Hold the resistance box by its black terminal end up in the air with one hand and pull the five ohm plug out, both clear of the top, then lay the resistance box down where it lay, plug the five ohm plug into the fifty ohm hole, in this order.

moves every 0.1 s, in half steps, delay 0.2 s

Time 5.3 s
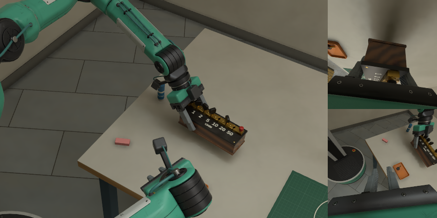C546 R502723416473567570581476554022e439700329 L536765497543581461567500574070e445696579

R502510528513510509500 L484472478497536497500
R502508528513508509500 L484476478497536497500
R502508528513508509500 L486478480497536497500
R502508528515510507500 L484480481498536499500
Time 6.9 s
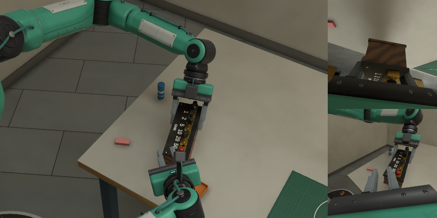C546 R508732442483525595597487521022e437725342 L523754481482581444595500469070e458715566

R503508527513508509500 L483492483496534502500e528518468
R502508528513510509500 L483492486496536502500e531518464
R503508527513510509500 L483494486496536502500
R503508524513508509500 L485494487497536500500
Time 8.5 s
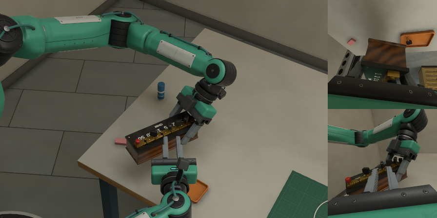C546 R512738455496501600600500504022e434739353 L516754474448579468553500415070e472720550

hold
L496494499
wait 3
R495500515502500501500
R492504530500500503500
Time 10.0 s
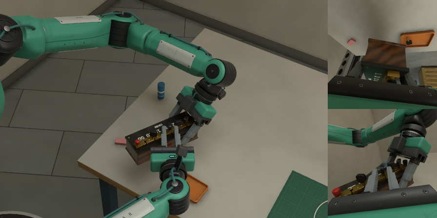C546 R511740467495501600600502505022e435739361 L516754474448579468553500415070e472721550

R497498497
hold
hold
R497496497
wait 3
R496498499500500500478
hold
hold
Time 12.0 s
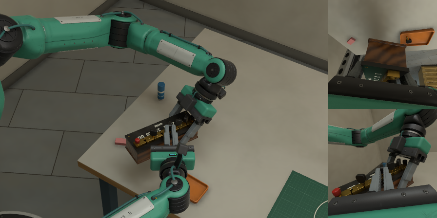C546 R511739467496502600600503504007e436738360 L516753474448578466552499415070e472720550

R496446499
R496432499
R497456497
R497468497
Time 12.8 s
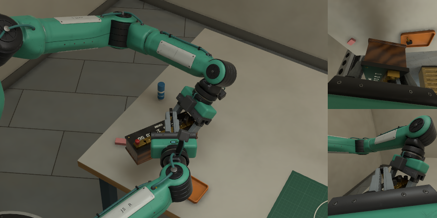C546 R511726467495501600600502505007e438733358 L516754474448579468553500415070e472721550

L499494502499498502500
L500496503499492502500
L505498507499486502500
L508498512499480502500
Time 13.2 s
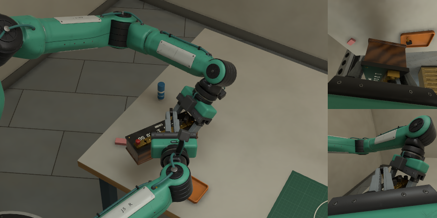C546 R511726467495501600600502505007e438733358 L516754474449579466555500416070e471721551

L511500518499472502500
L514504520500466500500
L516504522500464500500
L516504522499464502500
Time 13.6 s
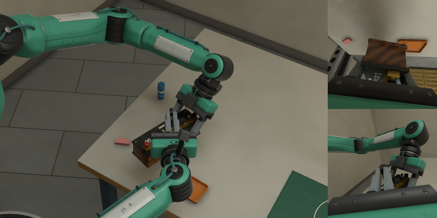C546 R511726467495501600600502505007e438733358 L519756478457579456571500430070e467719556

L516504519499464502500
L516502519499464502500
L514502520499464502500
L513504519499464502500
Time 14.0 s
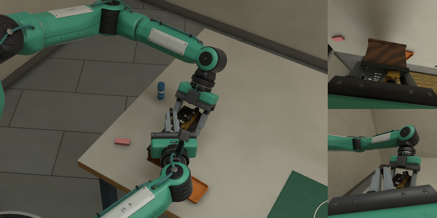C546 R511726467495501600600502505007e438733358 L524758483471579446588500453070e461716563

L512502516499464502500
L511500515500466500500
L511502515500466500500
L512502513497464500500
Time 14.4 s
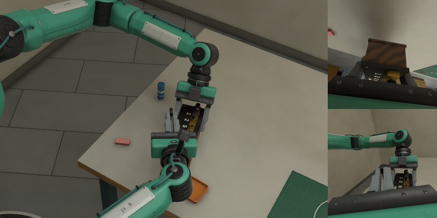C546 R511726467495501600600502505007e438733358 L527760487487580441598501480070e455712569

L509500514497464500500
L509500514497464500500
L509500514498464499500
L509502514498464499500
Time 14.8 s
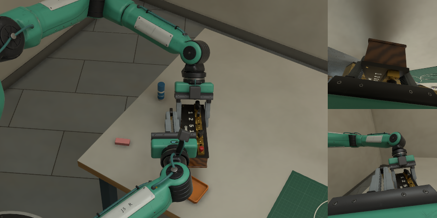C546 R511726467495501600600502505007e438733358 L530762490504580440600501509070e450707574

L508502512497464500500
L509502514497464500500
L509502514498464499500
L508504512498466499500
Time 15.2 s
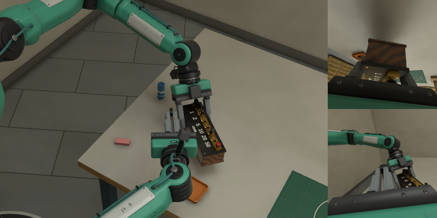C546 R511726467495501600600502505007e438733358 L533764493521580444593501537070e447701577

L507504514498466499500
L507506514498464499500
L507508514498464499500
L506510511498464499500
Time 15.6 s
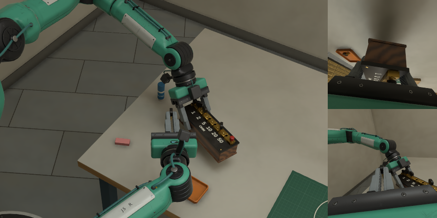C546 R511726467495501600600502505007e438733358 L536767496536580452579501562070e445698578

L506514511498464499500
L504516511498466499500
L502518510498470499500
L500520506500476497500
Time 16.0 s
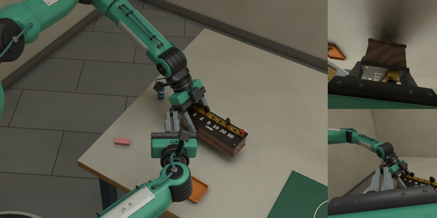C546 R511726467495501600600502505007e438733358 L538771499548580465558501581070e445699578

L500520503500484497500
L497518500e505514494
L496516499e504510495
L497512500498500496500e504510495
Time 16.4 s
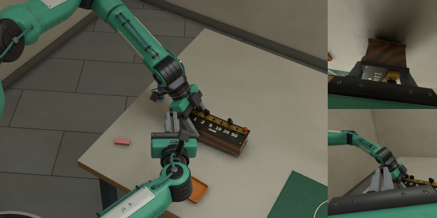C546 R511726467495501600600502505007e438733358 L539777500552581471547501588070e446703577

L497506500e503508497
Le503506497
L496500499
hold
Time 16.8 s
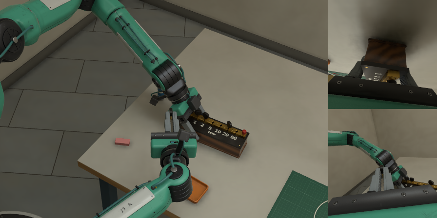C546 R511726467495501600600502505007e438733358 L539779500553579471547500588070e446704577

hold
L497494500
hold
hold
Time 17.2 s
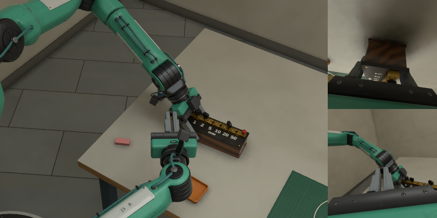C546 R511726467495501600600502505007e438733358 L539779500554579471547500588070e446704577

hold
L496494499
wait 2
L497494500498500499500
hold
L498496499500500500530
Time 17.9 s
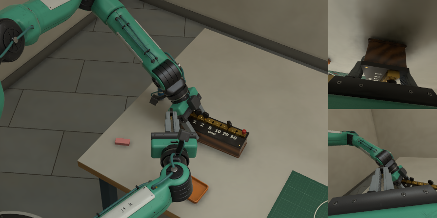C546 R511726467495501600600502505007e438733358 L539779500553579471547501588070e446703577

hold
hold
hold
R497500500500504500500 L494492500501500498500
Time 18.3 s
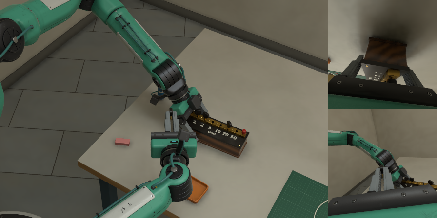C546 R511726467495501600600502505007e438733358 L539779500553579471547501588100e446703577

R497504500500510500500 L492480501
R496510502500516500500 L485458503
R496518502501524498500 L480432504502498501500
R497524500501530498500 L476420497502490504500
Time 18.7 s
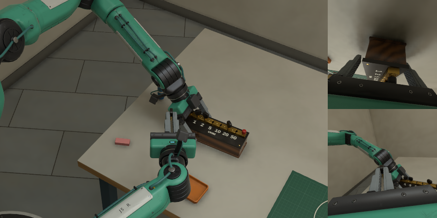C546 R511727467500501600600502500007e436736356 L538776501554579471547500588100e445700578

R499524502500534500500 L472422484501480508500
R499526502498536499500 L471432472499472513500
R499526502498536499500 L472446465499468513500
R497526500500536500500 L475456462501468514500
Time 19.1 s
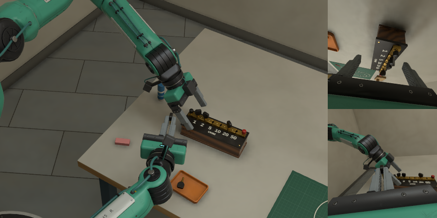C546 R511733468524501597597502476007e431741350 L533760499553582477537502593100e444694579

R498524499501536498500 L475458462501466514500
R498522499500534497500 L473458461501466514500
R498522499500534497500 L473458461501466514500
R498524496500536500500 L473460461501466514500
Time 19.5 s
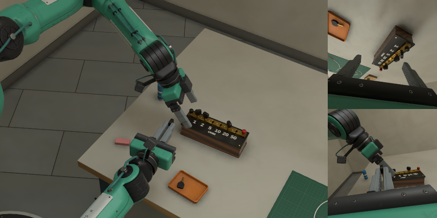C546 R511739469549500587587501451007e433734343 L527750491548587490512505599100e451705574

R498526496500536500500 L470462458501468514500
R497524495498536499500 L467466456500468516500
R495524496498536499500 L465472451500466516500e559534432
R495524496498536499500 L465482449501466514500e558512436
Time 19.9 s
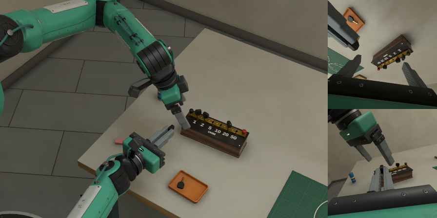C546 R511745468570500571571501430007e439723346 L521742482539592501486505599100e463716561

R494524498500534500500 L462494446502470513500e554496441
R494520498500528500500 L465500451501474511500e543490453
R495514496500520500500 L473500464501482508500e532486467
R496506499501512498500 L484500478499490504500e517488483
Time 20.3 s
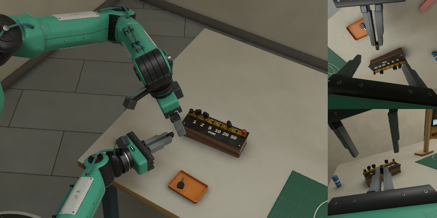C546 R510751468586501551551501414007e439728354 L513740471528596510462501592100e474717549

L492500491499496502500e507494492
hold
hold
hold
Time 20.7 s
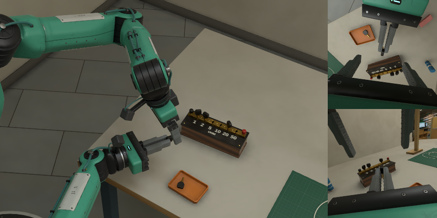C546 R510753468590500544544500410007e439731356 L511740467524596512455500589100e477715547

hold
hold
R500496500 L500498500
hold
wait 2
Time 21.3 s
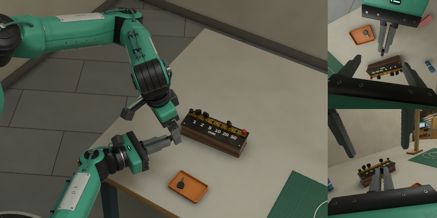C546 R510752468590500544544500410007e439730356 L511740468524596511456500590100e476715547

L503512503500500500460e498492506
L509526505502500501460e497484513
L512534505502500501460e496490510
L509538505500502500460e492508506
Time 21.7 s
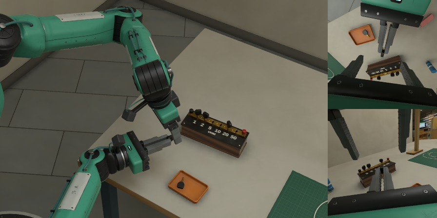C546 R510752468590500544544500410007e439730356 L512743468523597512456500590068e476713548

L505534504500502500476e492510506
L502524501e496508502
L500510500
L498502499
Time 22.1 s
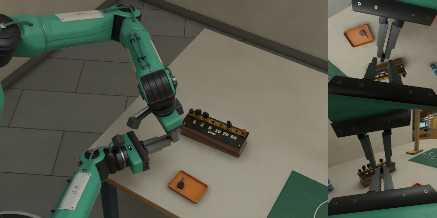C546 R510752468590500544544500410007e439730356 L514751469523597512456499590026e475714550

hold
hold
L497498497500500500474
hold
L497498497
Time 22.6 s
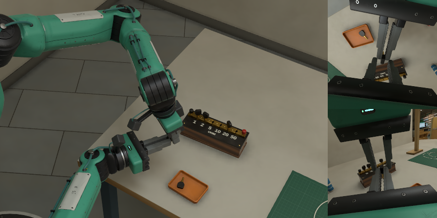C546 R510752468590500544544500410007e439730356 L515752469523597512456499590018e475715550

hold
hold
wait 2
R497498500498500499523
hold
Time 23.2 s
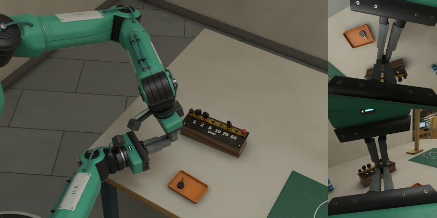C546 R510752468590500544544501410007e439731356 L515752469523597511457500590007e474715550

hold
hold
R493496496 L506498502
R484494491 L519498509
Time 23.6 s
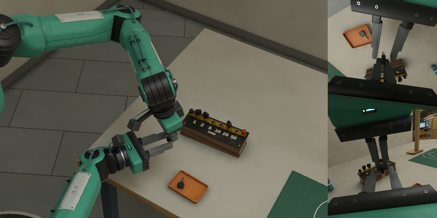C546 R510753468590500544544500410030e439731356 L515752469523597512456499590007e475715549

R472494486 L535496517500506500500
R463492481 L551492523500518500500
R453490478e495496472 L560492526498526499500
R449490474 L560490526500532497500
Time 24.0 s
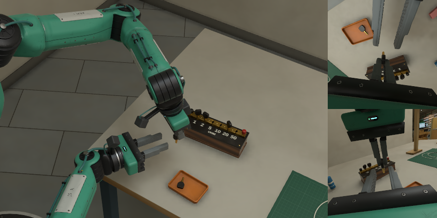C546 R505751465590500544544500410030e438731352 L523751472523597510462499593007e474713551

R449488474 L557490526500534497500
R452488476 L554490523500534500500
R459490480 L555492522500536500500
R471494485500500500500 L557492523498536499500
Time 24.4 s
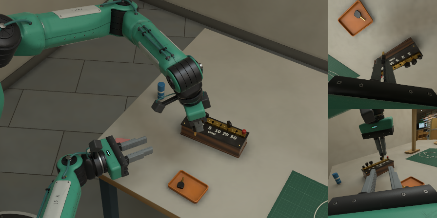C546 R494749460590500544544500410030e436731345 L536750478525597504487500599007e473711553

R481496491 L556490524498534499500
L554490523500534497500
L555490522500536497500
L555490522501536498500
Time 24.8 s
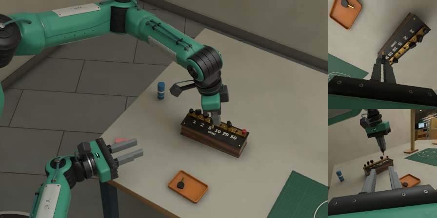C546 R490749458590500544544500410030e435731342 L549748483525597496514500599007e473709554

L554494523500534500500
L554500523498534499500
L542516518500528497500
L521540510501516498500e508506488
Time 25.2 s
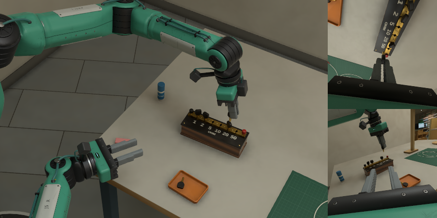C546 R490749458590500544544500410030e435731342 L562748489523597489540501592007e476709551

L506550502
L500542500
L497528500
hold
